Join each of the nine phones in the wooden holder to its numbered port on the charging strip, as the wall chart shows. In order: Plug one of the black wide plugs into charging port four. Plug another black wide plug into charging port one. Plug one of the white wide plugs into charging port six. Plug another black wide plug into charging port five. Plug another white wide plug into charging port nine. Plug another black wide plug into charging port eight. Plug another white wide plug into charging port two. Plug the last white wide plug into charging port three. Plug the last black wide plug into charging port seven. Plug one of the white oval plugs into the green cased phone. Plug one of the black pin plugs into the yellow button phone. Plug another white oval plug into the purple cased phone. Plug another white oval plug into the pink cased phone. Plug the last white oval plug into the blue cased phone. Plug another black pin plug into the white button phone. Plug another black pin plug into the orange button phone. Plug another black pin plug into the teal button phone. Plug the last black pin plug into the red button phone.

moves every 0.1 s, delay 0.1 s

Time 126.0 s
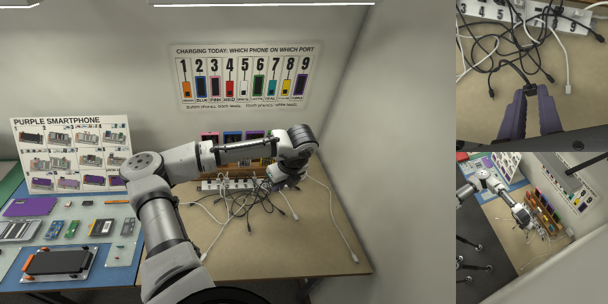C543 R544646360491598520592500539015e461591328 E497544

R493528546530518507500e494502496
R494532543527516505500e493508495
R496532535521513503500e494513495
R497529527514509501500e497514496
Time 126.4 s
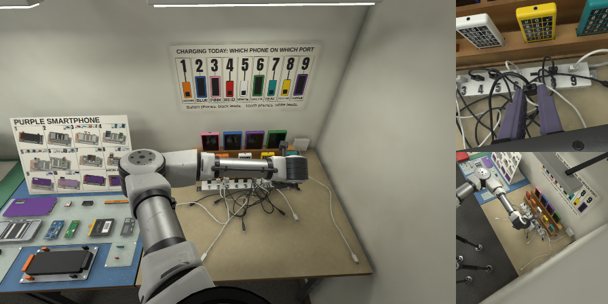C543 R541656380491579561599501514015e459591327 E497544

R498524517508505500500
R499518509
R500512503501501499500
R499507501
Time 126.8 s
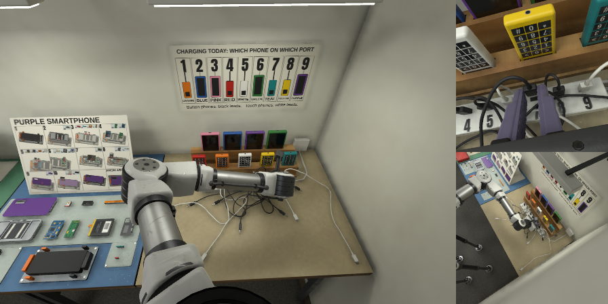C543 R540666388496570572600501505015e459596326 E497544

R499503500
hold
hold
hold
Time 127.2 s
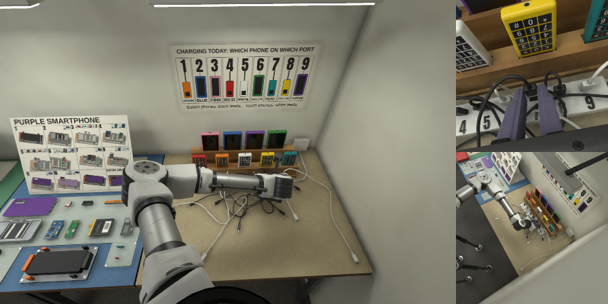C543 R540668388497569572600500504015e459597326 E497544

hold
hold
hold
hold
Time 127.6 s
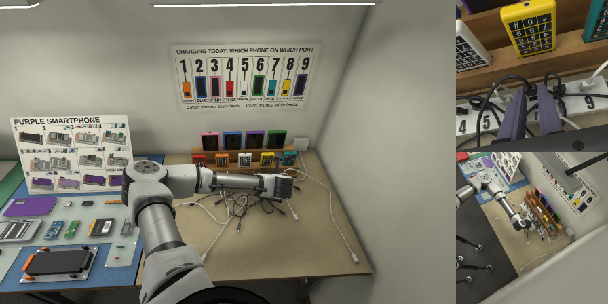C543 R540668388497569572600500504015e459597326 E497544

hold
hold
R500501501
R499502502
R498502503
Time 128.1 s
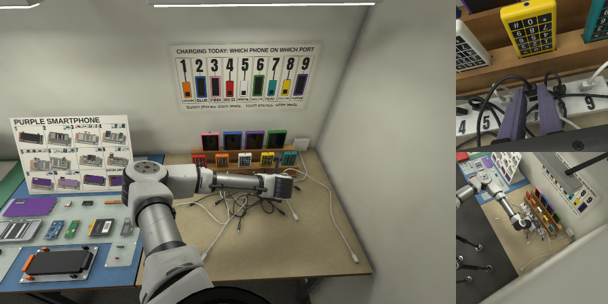C543 R540668388497569572600500504015e459597326 E497544

R498503503
R499504502
R500504501
R500504500
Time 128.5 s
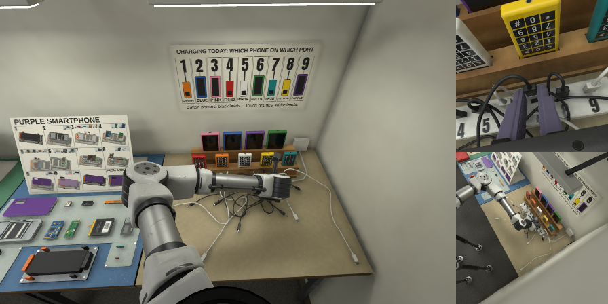C543 R540669389497569572600500504015e459598325 E497544

R500503500
R500502500
R500501498
R500501496
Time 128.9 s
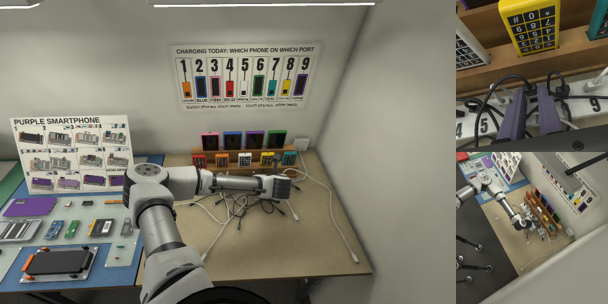C543 R540670389497569572600500504015e459599325 E497544

R500500496
R500500496
R500500498
R500500500
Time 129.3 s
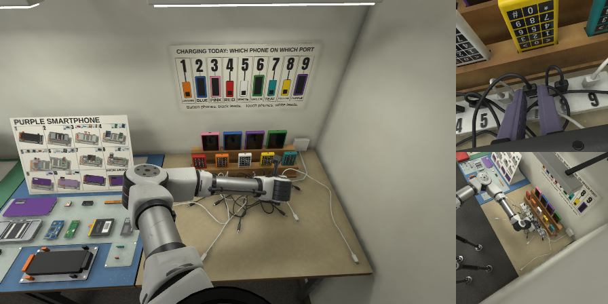C543 R540670388497569572600500504015e459599325 E497544

R500500501
hold
R500502500e503498502
R500504500
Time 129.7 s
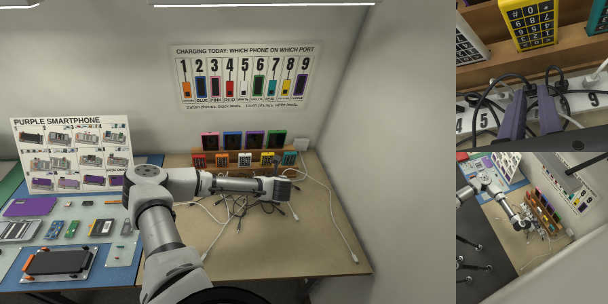C543 R540671388497569572600500504015e459599325 E497544

R500505501
R500506501
R499507501
R499508501
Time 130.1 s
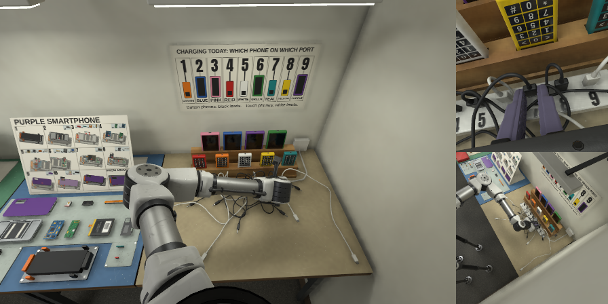C543 R540672388497569572600500504015e459599326 E497544

R499509501
R499509501
hold
R499507501
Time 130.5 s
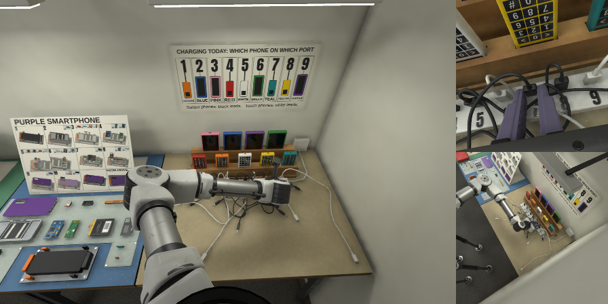C543 R540673388497569573600500504015e459601325 E497544

hold
hold
R500501501500500500500
hold
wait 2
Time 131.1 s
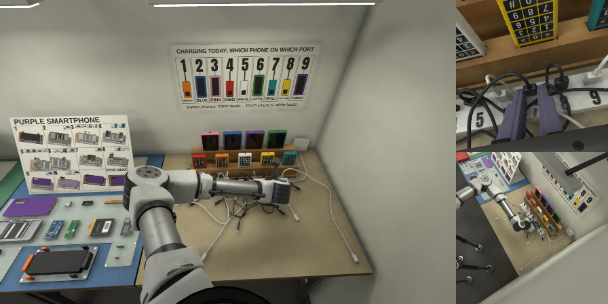C543 R540673388498569573600499504015e459601325 E497544

R500500500
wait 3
R500500500500500500514
R500502500500500500511
R500505501499500501500
R499506501
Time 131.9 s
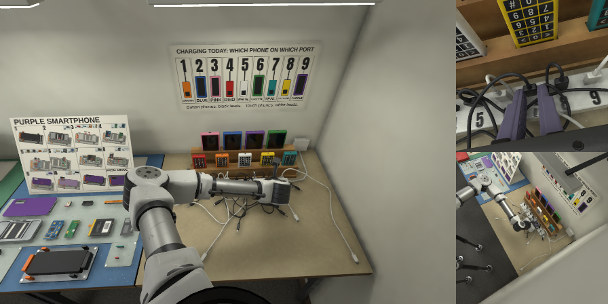C543 R540673388498569573600499504015e459601325 E497544

hold
R501505500499500500500
hold
hold
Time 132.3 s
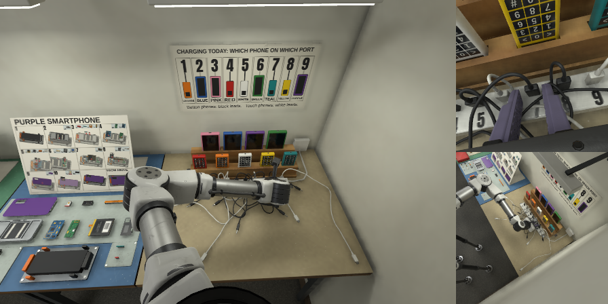C543 R539673388497569572600500504025e459601325 E497544

hold
R501504500
hold
R501503500
R501502500
R501500498
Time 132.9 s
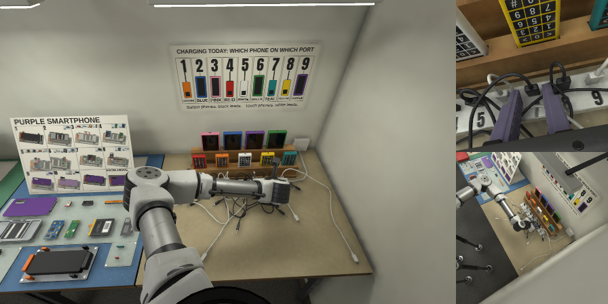C543 R539673388497569572600500505025e459601325 E497544

R501497495499500501505
R502490489498500500500
R503481484497499500508e496488501
R505471480493498500500e499481504
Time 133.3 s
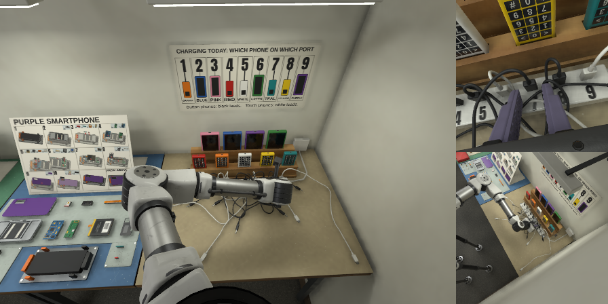C543 R540670384497570571600500505026e458600325 E497544

R508461479487496499511e503477506
R512456478480494498500e505477507
R515455478475493497504e513477510
R518461476470492496500
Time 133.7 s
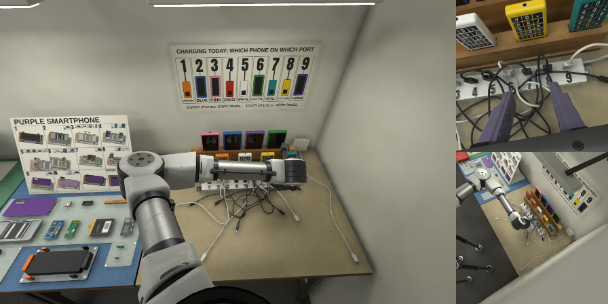C543 R544654376494584554599500511046e459591327 E497544

R520469474467491495500
R523482472465490493500
R526495470463490491500e522516508
R527510469463490489500e521526505
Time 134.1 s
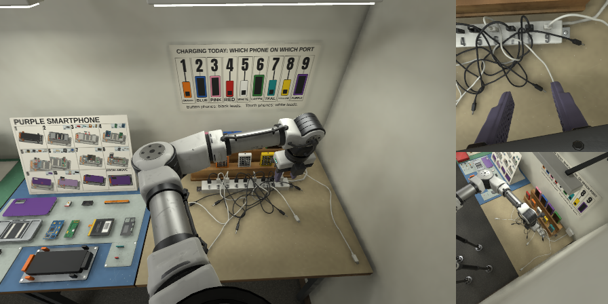C543 R552642365498600509597500524046e467589331 E497544

R528522470465490489500
R527534473469491489500
R523541477475493490500
R516543485483495493500
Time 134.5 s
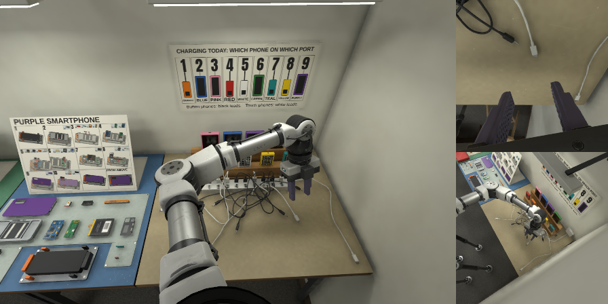C543 R564653352515591462593500537046e475603332 E497544

R509542493490496495500e508527492
R503538498495498498500e505518494
R499532501e504513495
R499524502500500500500e503509497
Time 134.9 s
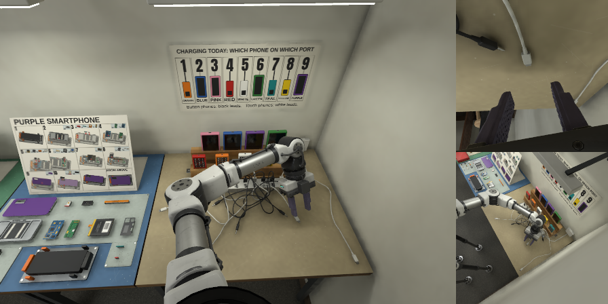C543 R567671349522584450591501541046e480617328 E497544

R499515502
R500508501
R500503501
hold
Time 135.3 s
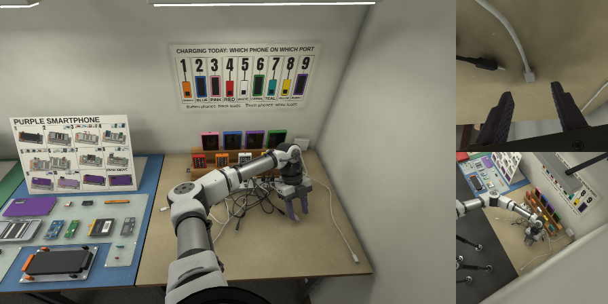C543 R567675350522584451591500541046e480619327 E497544

hold
R499500500500500500477
R499501500497501498500
R500502500492502496500
R500502501489503496500
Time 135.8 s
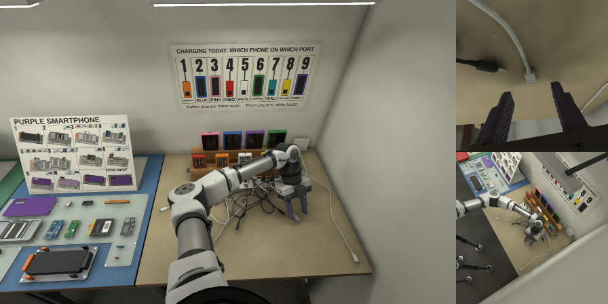C543 R567676350523582448591500541046e480619327 E497544

R500502502489504496500
R500502501490504495500
R500504501493502497500
R499505500
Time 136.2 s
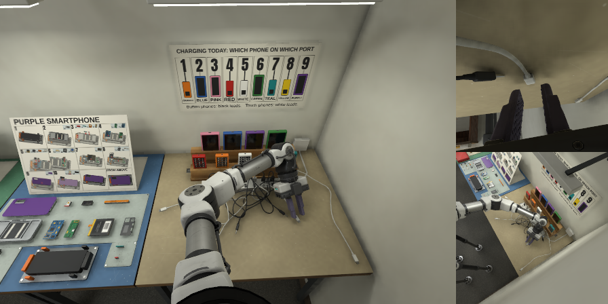C543 R567677351525571434593500536023e487622328 E497544

R500506500
R500506500
R500506500
R500506500
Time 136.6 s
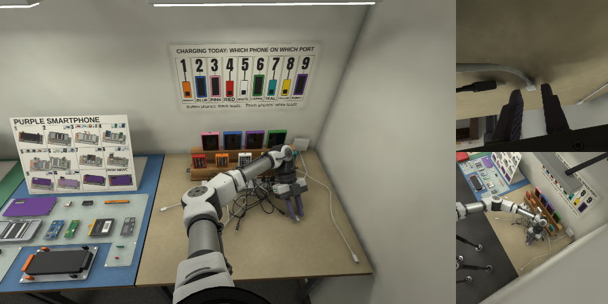C543 R567679351525571434593500536023e488622328 E497544

hold
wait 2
R500500500500500500477
hold
hold
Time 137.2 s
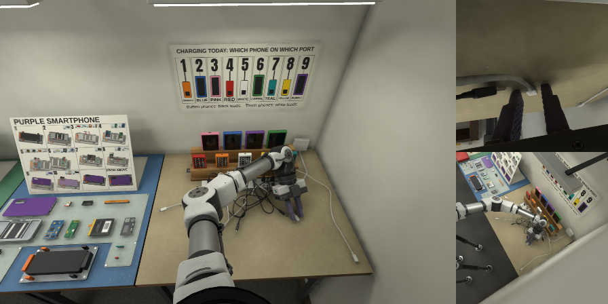C543 R567680351525571434593500536023e489623327 E497544

hold
hold
hold
hold
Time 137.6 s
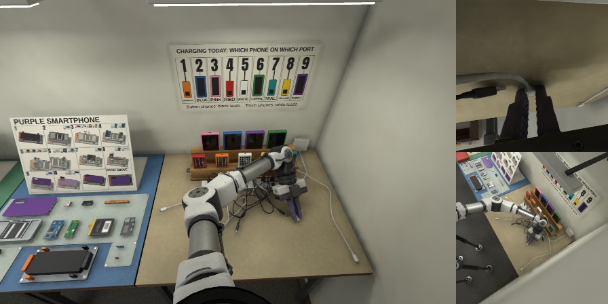C543 R567680351525571434593500536011e489623327 E497544

hold
R500496500
R500491500
R499482502501500500500
R499473504503501501500e492485505
R498462508506501502500e490476509
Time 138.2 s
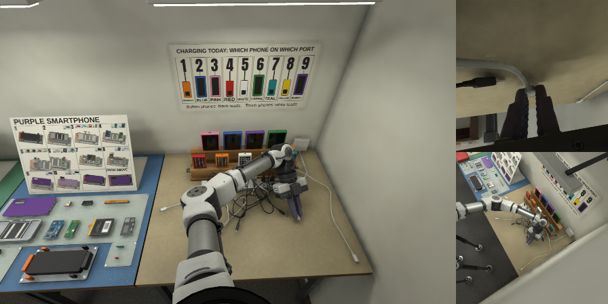C543 R567676351525571434593500536011e487622328 E497544

R497454513509502503500
R496448518513503505500
R495444522516504506500
R495444525519504506500e497456512
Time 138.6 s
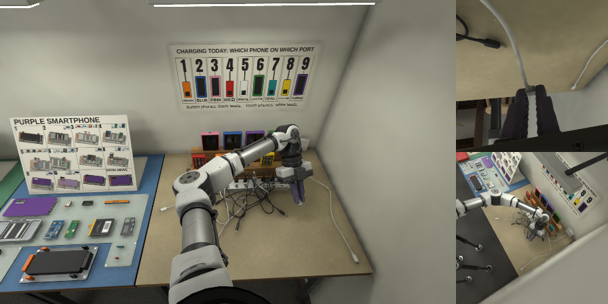C543 R565658356520580444594500533011e484610332 E497544

R494446528521504506500e498452511
R493452533524505507500e499452508
R492458539527506508500
R492466546532507508500
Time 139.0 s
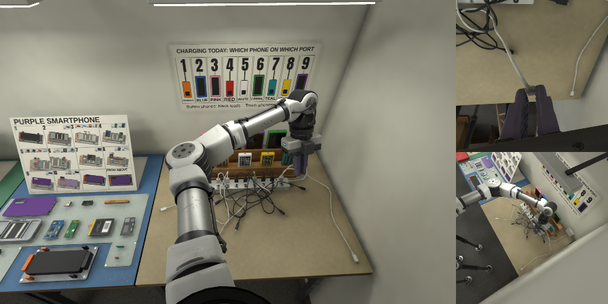C543 R562634371507597475597500526011e483586337 E497544

R491472551536508507500
R489480556538508507500e490472497
R489487559538507506500e488479496
R490495560537507505500
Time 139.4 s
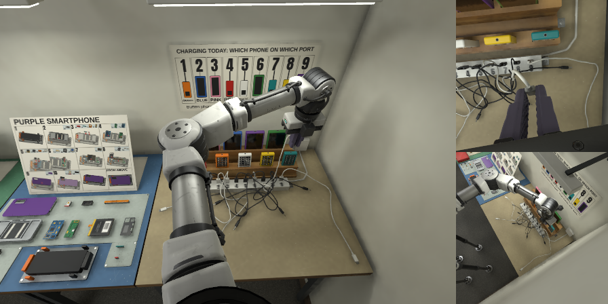C543 R559624390497598519599500516011e481576337 E497544

R491502558534507503500
R493510549527506502500e491511498
R494515538520504501500e495510499
R496516524512502501500e497510501
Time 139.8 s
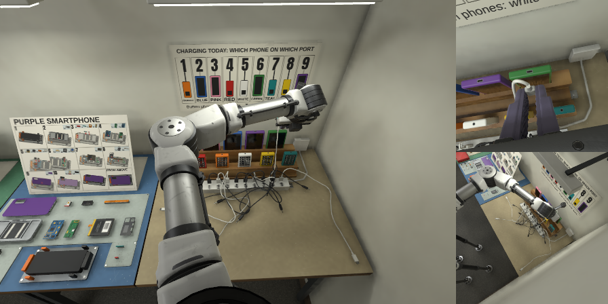C543 R555624413496579562600500507011e477576335 E497544

R498516513505501500500
R499511506
R500508502
hold
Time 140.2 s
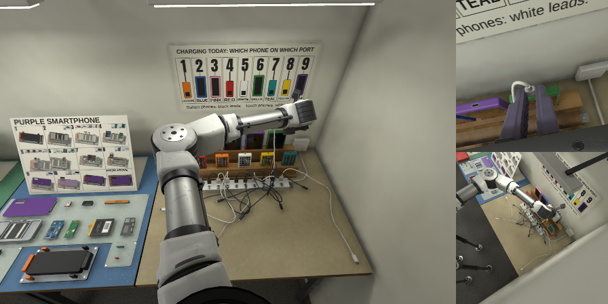C543 R554630420497571570600500504011e477580335 E497544

hold
hold
hold
hold
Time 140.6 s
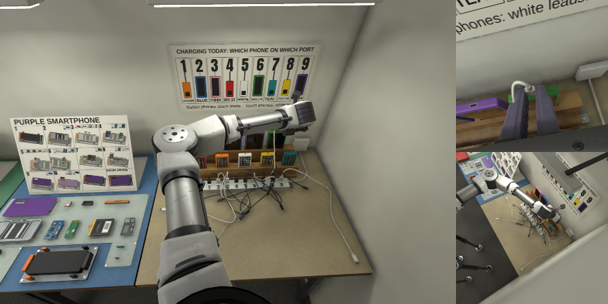C543 R554631420497571570600500504011e477581335 E497544

hold
hold
hold
hold
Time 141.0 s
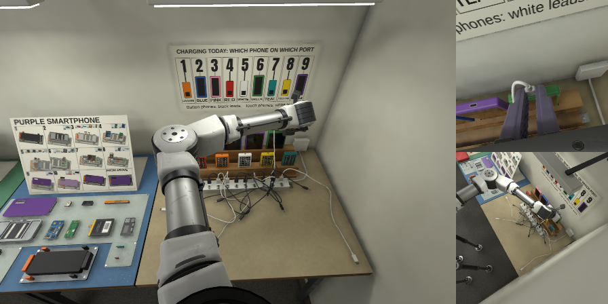C543 R554631420497571570600500505011e477581335 E497544

hold
hold
hold
hold
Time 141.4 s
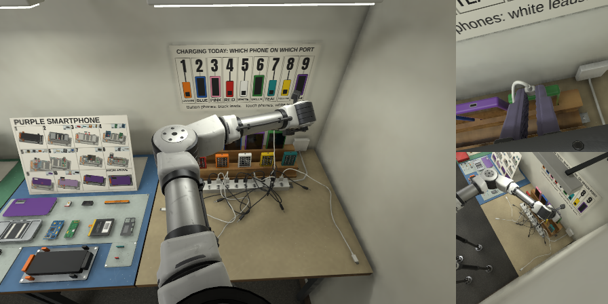C543 R554631420497572570600500505011e477581335 E497544

hold
R499502501
R499503502499500500500
R499504502
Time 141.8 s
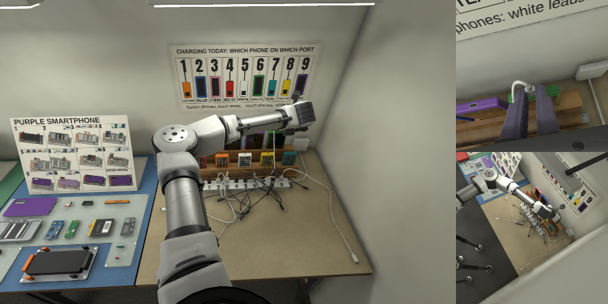C543 R554631420497571570600500504011e477581335 E497544

R500504501
R500505500
R500504501
R500503502
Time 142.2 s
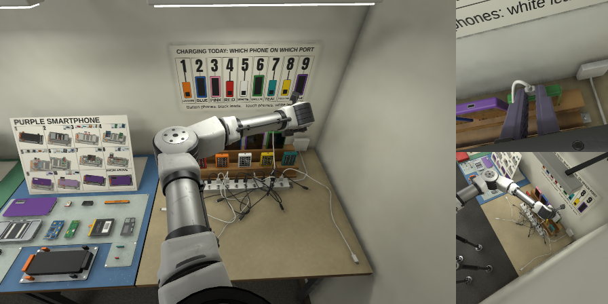C543 R554633421497572569600500505011e477582336 E497544

R500502502
R500502501
R500504501
R500506500
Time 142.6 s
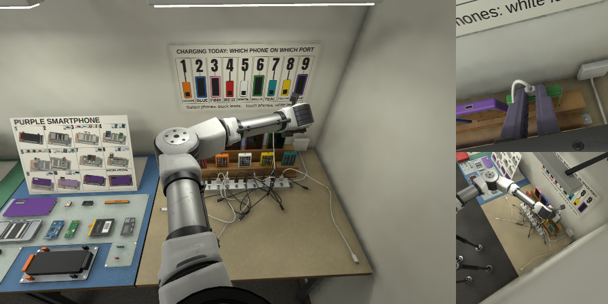C543 R554634421497572569600500505011e478583336 E497544

R500507500
R499509500
R499509500
R500509500
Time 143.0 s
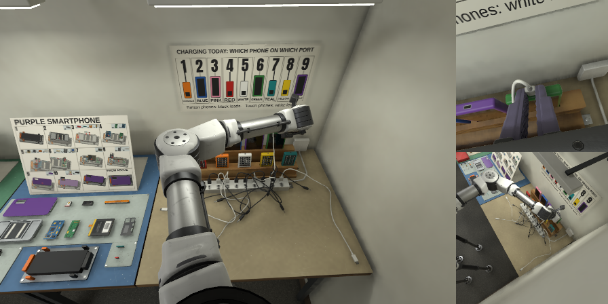C543 R554635422497571570600500504011e478584336 E497544

hold
hold
R500501501500500500500
hold
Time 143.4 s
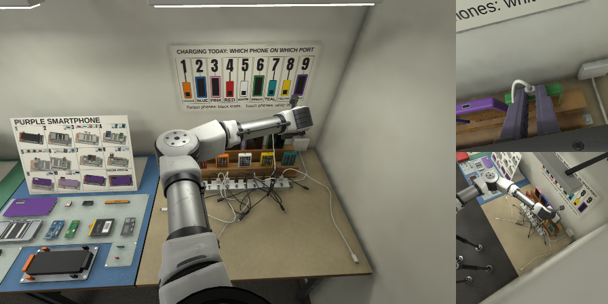C543 R554635422497571570600500504011e478584336 E497544

hold
hold
hold
R500500500
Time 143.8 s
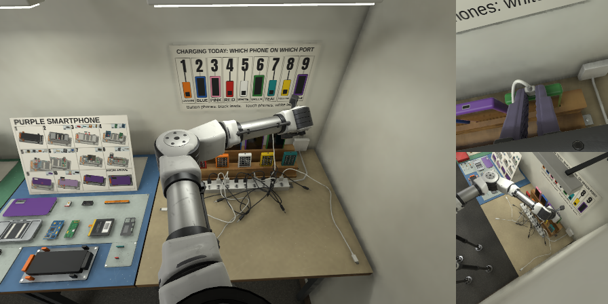C543 R554635421497571570600500504011e478584336 E497544

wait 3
R500501501500500500515
R500503500499500500511
R500505500
R500505500499500500500
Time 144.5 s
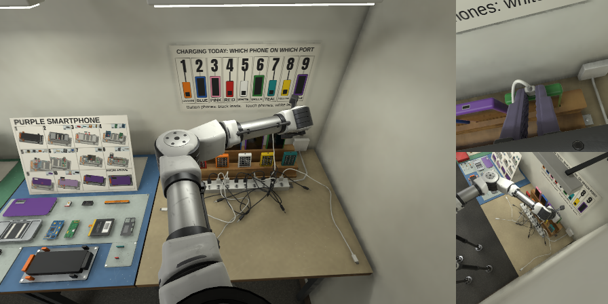C543 R554636421497572570600500505013e478584336 E497544

hold
R499501500
hold
hold
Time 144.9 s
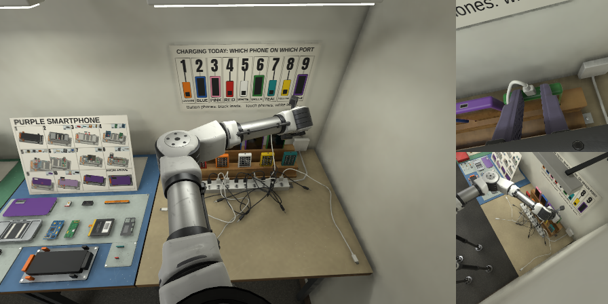C543 R554636421497572569600500505022e478585336 E497544

R500500500
hold
hold
R500498501
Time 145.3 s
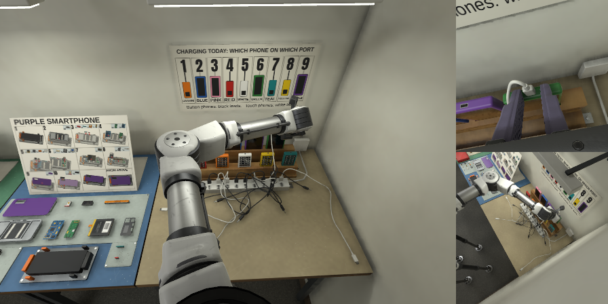C543 R554636421497572569600500504022e478584336 E497544

R500497500
R500495497
R500493493500499500505
R502488487498498500500
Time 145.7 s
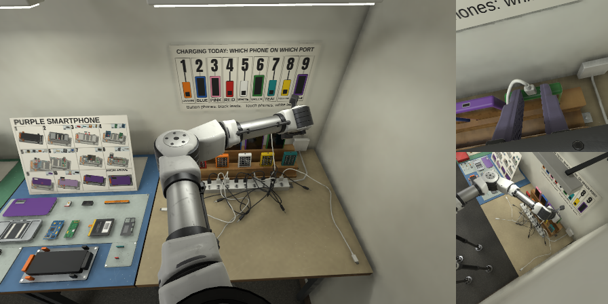C543 R554634420497572569600500505022e477584335 E497544

R505484481496495500511
R508483477491488499500e515488505
R514486474487482497508e527487507
R519492472482475495500
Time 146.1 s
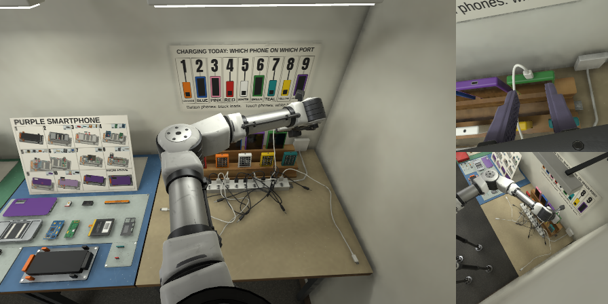C543 R556629412490578562599499517039e480581336 E497544

R523498472479471493500
R526504472478469490500
R527509472479469488500e537511502
R528517472481470486500e527516500
